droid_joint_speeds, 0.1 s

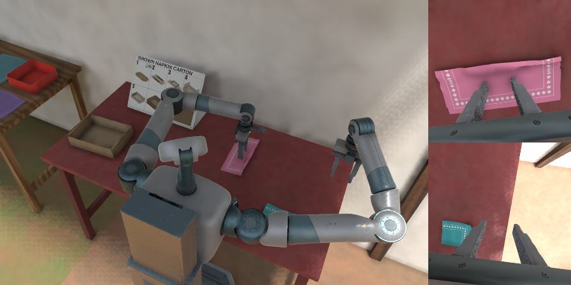R joints 114 72 -83 107 -72 116 -140, 472 -468 1031, -1 1 -100, -1 -100 -1, 59. L joints 96 15 -97 92 95 -84 -11, 607 -1 819, 1 0 -100, -100 -5 -1, 51. Torso joints 548. Base. Camera -619 -412 2158, 64 30 -70, 44 -90 2

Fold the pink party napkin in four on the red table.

[0.00, 0.00, 0.00, 0.00, 0.00, 0.00, 0.00, 0.54, 0.00, 0.00, 0.00, 0.00, 0.00, 0.00, 0.00, 0.60, 0.000, 0.000, 0.000, 0.00]
